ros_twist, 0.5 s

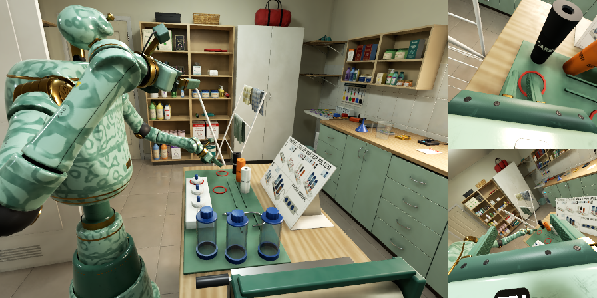R 358 -247 588, 45 89 -7, 82 -44 -36, 110. L 550 401 58, 74 15 -65, 19 -98 -2, 18. Base. Camera 397 -893 608, 13 94 -33, 99 -13 2

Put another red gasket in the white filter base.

right_twist: {linear: {x: 0.000, y: 0.000, z: 0.000}, angular: {x: 0.00, y: 0.00, z: 0.00}}
right_gripper: {position: 0.110}
left_twist: {linear: {x: 0.010, y: 0.001, z: -0.059}, angular: {x: 0.00, y: 0.00, z: 0.00}}
left_gripper: {position: 0.018}
cmd_vel: {linear: {x: 0.000, y: 0.000}, angular: {z: 0.000}}
